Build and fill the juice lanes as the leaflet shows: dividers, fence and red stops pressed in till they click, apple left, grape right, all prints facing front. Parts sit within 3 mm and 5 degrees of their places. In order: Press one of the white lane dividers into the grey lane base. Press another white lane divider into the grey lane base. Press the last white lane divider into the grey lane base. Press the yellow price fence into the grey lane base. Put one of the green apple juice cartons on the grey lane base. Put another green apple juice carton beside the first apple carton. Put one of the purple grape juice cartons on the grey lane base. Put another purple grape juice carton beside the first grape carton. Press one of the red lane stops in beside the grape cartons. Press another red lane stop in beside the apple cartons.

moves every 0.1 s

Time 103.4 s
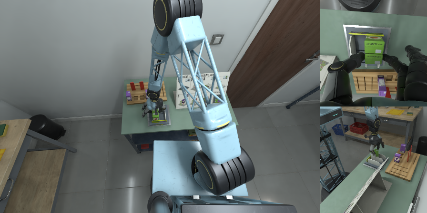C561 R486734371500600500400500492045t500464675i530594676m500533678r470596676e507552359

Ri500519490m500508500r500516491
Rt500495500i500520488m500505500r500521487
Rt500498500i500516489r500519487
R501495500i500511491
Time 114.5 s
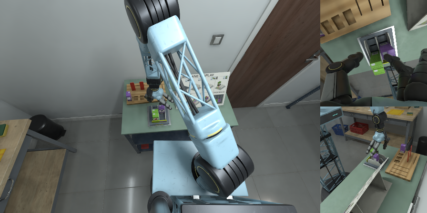C561 R484723387500600501594500467057t500458676i530625657m500539678r470624657e490546346

R445493527500532500500e448517475
R443496528500536500500
R442500528500537500500
R441503528500538501500
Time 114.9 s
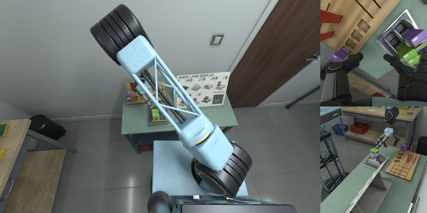C561 R463722397501600500571499430057t500458676i530625657m500539678r470625657e468555335

R442505528501537501500
R442507527501535501500
R448509523501529500500
R462509518501520500500e474537489
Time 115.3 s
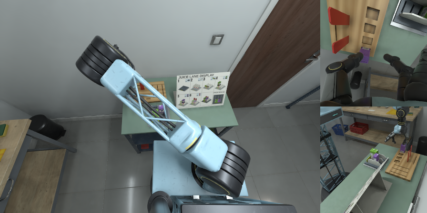C561 R438725409501600499526499403057t500458676i530625657m500539678r470625657e452572329

R474508514501513501500e477533488
R480507511501510501500e473538481
R482509508501507501500e470545476
R485511506501505501500e472548475
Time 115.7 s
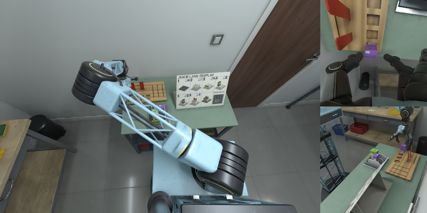C561 R429728413500600499513499401057t500458676i530625657m500539678r470625657e441588322

R492508504e482533482
Re493513493
hold
R502500500500500500500
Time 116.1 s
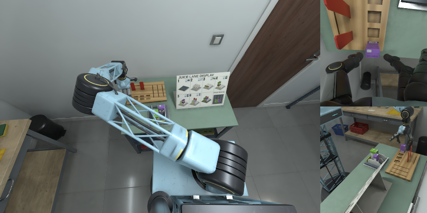C561 R428729414500600500512500401057t500458676i530625657m500539678r470625657e436596317

hold
hold
R500506502
R500513503e499513502
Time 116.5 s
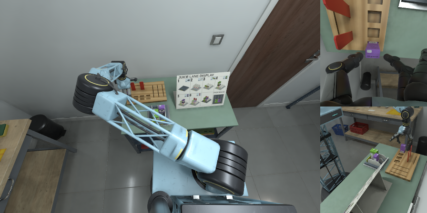C561 R428731414500600500512500401057t500458676i530625657m500539678r470625657e436597318

R500516502e498516502
R500513501
R500511500
R501511500
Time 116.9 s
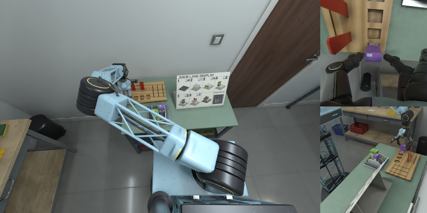C561 R428737415500600500512500401057t500458676i530625657m500539678r470625657e436602319

R500507500
hold
hold
R501499500500501500500t500504500m500496500
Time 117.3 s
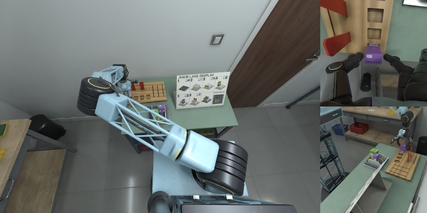C561 R428738415500600500512500401057t500458676i530625657m500539678r470625657e436603319

Rt500507500m500492500
Rt500510500m500494500
Rt500506500m500494500
Rt500506500m500495500
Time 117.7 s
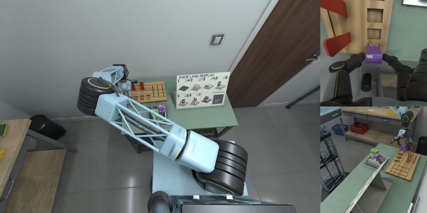C561 R428738415500600500511500401043t500466676i530625657m500532679r470625657e436603319

Rt500503499i500499501m500494498r500499501
Rt500508497i500494505m500486496r500494505
Rt500513496i500493506m500479493r500493506
Ri500492506r500493506
Rt500514496i500492506m500479493r500492506
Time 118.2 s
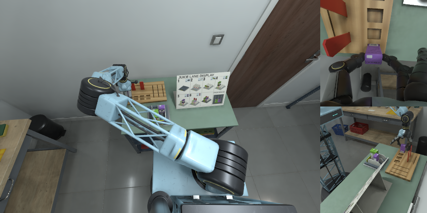C561 R428738415500600500511500401040t500467676i530618662m500530678r470619662e436603319

Ri500492506r500492506
Ri500492505m500479494r500492506
Ri500492505r500492505
R500498500i500492505r500492505
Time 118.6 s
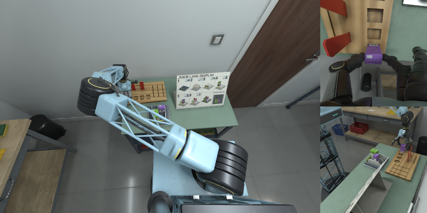C561 R428738415500600500511500401040t500467676i530609669m500530678r470610669e436603319

R500491500i500492505r500493504
R501483499500499500500i500492505r500493504
R505479498500498500500i500491504
R511481496500495500500
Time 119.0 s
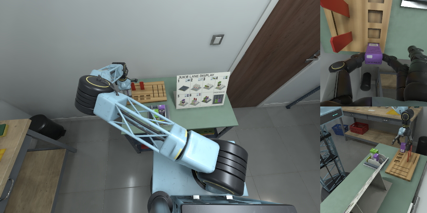C561 R428733414500600500512500401040t500467676i530599674m500530678r470601674e436599318

R526484492500488500500r500497501e503477497
R540485488500480500500e507469499
R549487486500474500500i500499501r500497501e511466503
R549488486499470500500r500496501e514466507
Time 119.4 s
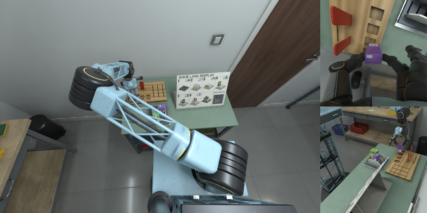C561 R442727410499600501536501407040t500467676i530595676m500530678r470598675e439587318

R547490486499468499500e516468509
R546490486499468499500e518469511
R545491486499468499500e520470512
R546491486499467500500e522470514
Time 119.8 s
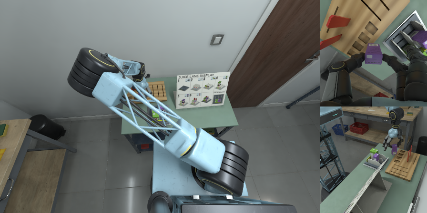C561 R459723405500600500569500428040t500467676i530594676m500530678r470594676e446574322

R546492486499466500500
R547492486499466499500
R548492485499467499500
R549493484499469499500e531473517
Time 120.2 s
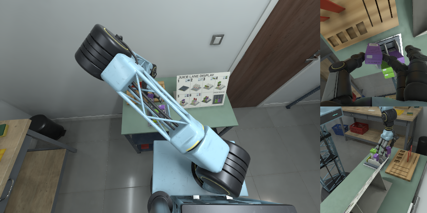C561 R480720399500600499597500474040t500467676i530594677m500530678r470594676e458562329

R547495485499474500500e531477517
R540497486499479500500e527483515
R528501489500486500500e519490511
R517504492500492499500e511496508
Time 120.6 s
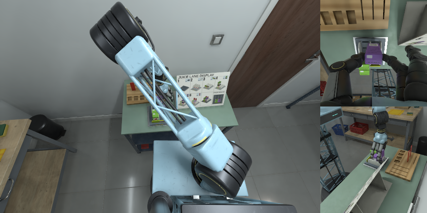C561 R496719393500600499600500505040t500467676i530594677m500530678r470594676e469553335

Re504500504
hold
R500499500
hold
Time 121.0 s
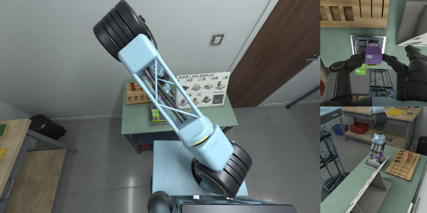C561 R498720392501600499600499507040t500467676i530594677m500530678r470594676e470553336

hold
R499500499
R499501498
R499502498
R500502499
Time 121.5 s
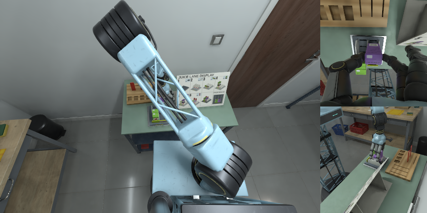C561 R498721392501600499600499507040t500467676i530594677m500530678r470594676e470554336

R500503500
R500505500
R500506500
R500507500
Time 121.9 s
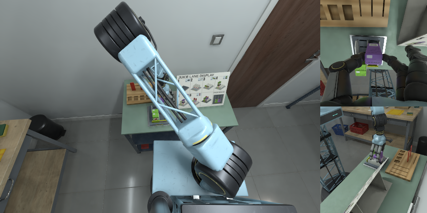C561 R497723392501600499600499507040t500467676i530594677m500530678r470594676e470555337

R501505500
hold
R500500500
hold
hold
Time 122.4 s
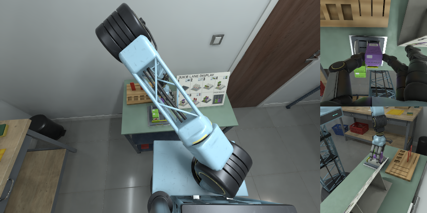C561 R497725392501600499600499507040t500467676i530594677m500530678r470594676e470556338

R500506500501500500500e499504502
R500512500e500509507
R500517499e501511510
R501517498e502510510
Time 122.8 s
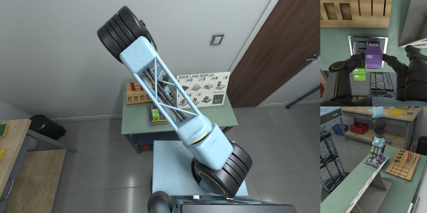C561 R497729392501600500600499507040t500467676i530594677m500530678r470594676e470559341

R501515495e502509508
R500511495e503506506
R500508497e502504505
R501506499e502504504
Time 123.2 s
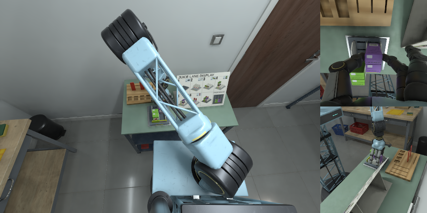C561 R497734390501600500600499507040t500467676i530594677m500530678r470594676e471562344

Re501502502
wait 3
R500502500t500507498m500489497
Rt500501500m500499500
Rt500499500m500501500
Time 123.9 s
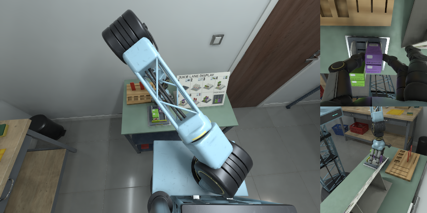C561 R497735390501600500600499507042t500466675i530594677m500532678r470594676e471562344

R501501500t500499500
Rt500499500m500501500
Rt500499500i500502499m500501500r500502499
Rt500495500i500504498m500505500r500504498
Rt500491500i500516491m500507500r500514493
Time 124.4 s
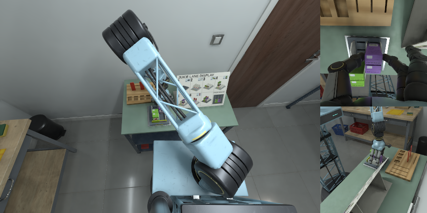C561 R498735390501600500600499507046t500464676i530596676m500534678r470595675e471562344

Rt500491500i500520489m500506500r500522488
Rt500496500i500520488m500503500r500520488
R500495499t500506500i500517487m500494500r500518487
R500487499t500511500m500490500
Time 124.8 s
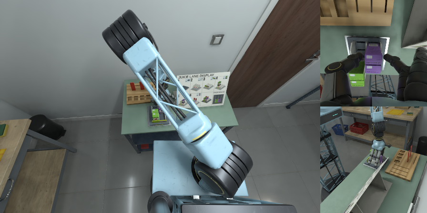C561 R498735390501600500600499507058t500457676i530617664m500539678r470616664e471562344

R498480501500498500500t500512500m500488500
R494476504500495500500t500511500m500488500
R487472511500488500500t500499500m500498499e491487481
R477467519500479499500t500505499i500503497m500491497r500499501e487488477
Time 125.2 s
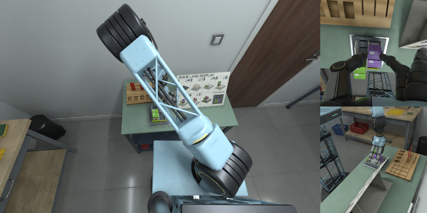C561 R495725392501600500599499515033t500470676i530620661m500526678r470624657e470556338

R469466527501470498500t500506498i500500499m500490497r500496503
R465469532501464497500t500501500i500505496m500500501r500500499
R464476536501461498500t500502501m500501502
R465482538501461498500t500502501m500499502r500503497
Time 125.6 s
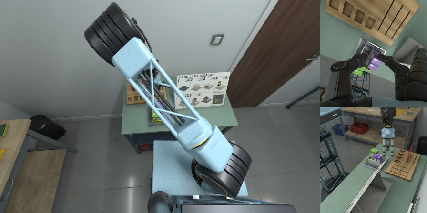C561 R482713404503600502581496559028t500472675i530620661m500523678r470623658e467553332

R467489539502461498500
R467494539503461499500t500504500r500501500e502509511
R467499541503461500500t500505500m500498500
R467506544503461500500
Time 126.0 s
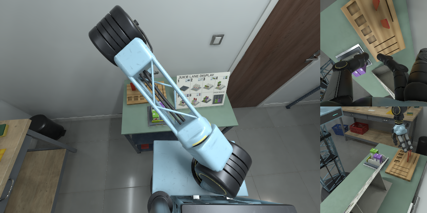C561 R468710420503600507537492592020t500475676i530623659m500519678r470626656e467556336

R469512544503464500500t500501500m500496499
R473516540502471500500t500506498i500499501m500489496r500497503
R480517530502479501500t500502500i500502498m500501500r500499500
R487517520502487501500m500503501
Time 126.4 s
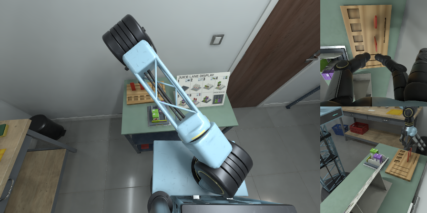C561 R457715436501600509495491599009t500480675i530622659m500513676r470623658e470567346

R494512510502493501500r500502498
R498506504501498501500i500503497
hold
hold
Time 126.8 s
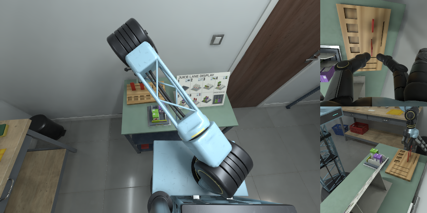C561 R455719439499599511489489599015t500479676i530622659m500518678r470625656e471570349

hold
R500507498
R500514498499500500500
R501517498
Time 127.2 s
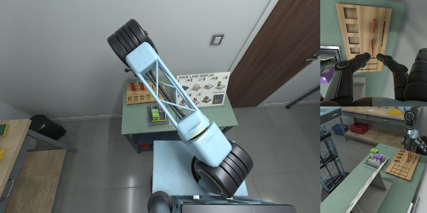C561 R455721439499599510489490599015t500479676i530622659m500518678r470625656e471572350

R500514500
R501513499
R501512499
R501507500
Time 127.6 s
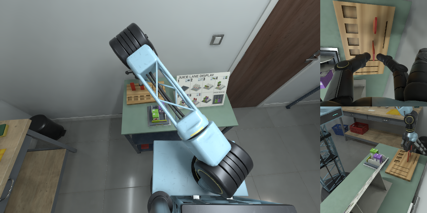C561 R455726438499600510489490599015t500479676i530622659m500518678r470625656e471576351

hold
R500499500
Rt500503500i500502498m500497500
Rt500504500m500495500
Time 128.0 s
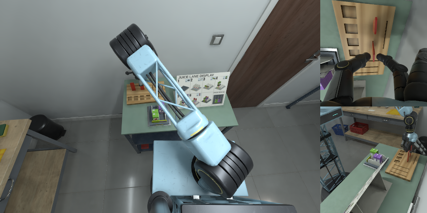C561 R455728438499600510489490599015t500480676i530622659m500518678r470625656e471576352

Rt500504500
Rt500504500i500503497m500495500
Rt500504500m500495500
Rt500504500m500495500
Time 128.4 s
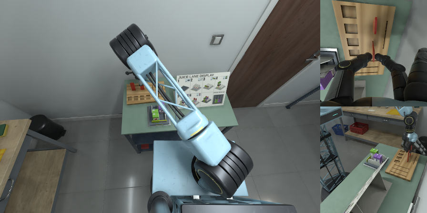C561 R455728438499600510489490599004t500484676i530621660m500512678r470625656e471576351

Rt500504500m500495500
Rt500500499m500498499
Rt500510495i500502498m500483491r500496504
Rt500520490i500498501m500468481r500493506
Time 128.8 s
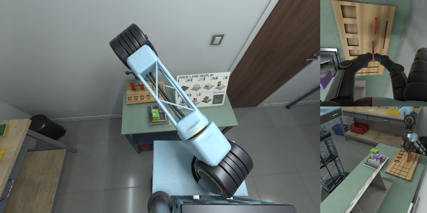C561 R455728438499600510489490599000t500486675i530620661m500509677r470624658e471576351

Rt500528485i500495504m500459473r500493506
Ri500493505m500461474r500492506
Ri500495504m500461474r500492506
Ri500497502r500492506
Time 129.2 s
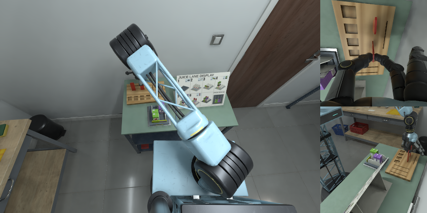C561 R455728438499599510489490599000t500488675i530609670m500508677r470614665e471576351

Ri500499500m500460474r500492505
Rr500492505
Ri500501499r500492505
R501498500r500492505
